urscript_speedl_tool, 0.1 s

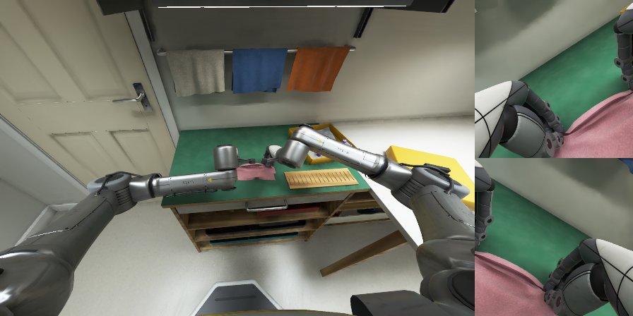R 140 551 494, -11 99 10, -3 -10 99, 0, tips 19 49 131, 25 62 135, 6 59 134, -11 56 131. L -10 550 488, 10 99 11, 6 10 -99, 0, tips 19 -49 131, 25 -61 135, 6 -60 134, -11 -57 132. Base. Head -4 45. Camera 566, 0 71 70, 100 0 0

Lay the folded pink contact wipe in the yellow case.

speedl(in_tool([-0.009, 0.001, -0.012, 0.00, 0.00, 0.00]), a=5) # right
rq_move(255) # right
set_thumb([0.000, 0.000, 0.000]) # right
set_index([0.000, 0.000, 0.000]) # right
set_middle([0.000, 0.000, 0.000]) # right
set_ring([0.000, 0.000, 0.000]) # right
speedl(in_tool([-0.002, -0.001, -0.013, 0.00, 0.00, 0.00]), a=5) # left
rq_move(255) # left
set_thumb([0.000, 0.000, 0.000]) # left
set_index([0.000, 0.000, 0.000]) # left
set_middle([0.000, 0.000, 0.000]) # left
set_ring([0.000, 0.000, 0.000]) # left
set_base([0.000, 0.000, 0.00])
set_head([0.00, 0.00])
